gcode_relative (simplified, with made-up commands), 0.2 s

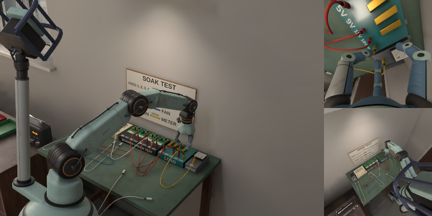R 621 -180 116, 0 -1 -100, 51 -86 1, 46, tips 0 -21 146, 47 27 147, -16 9 146. Base. Camera -752 -960 1131, 74 51 -45, 58 -81 3

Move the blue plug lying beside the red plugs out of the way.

G91 G1 X4.2 Y-0.4 Z34.0 A0.2 B0.0 C0.0 S46.6
